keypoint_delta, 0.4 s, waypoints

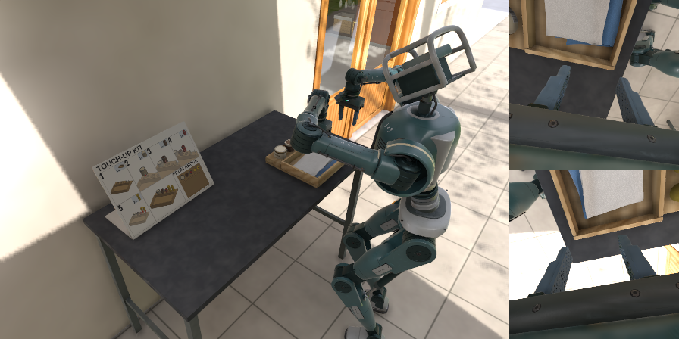R 415 826 1463, 0 100 1, -75 0 66, 60. L 242 827 1266, 0 100 0, 74 0 -67, 60. Base. Camera 1014, -1 60 80, 100 1 0

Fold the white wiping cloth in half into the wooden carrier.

done
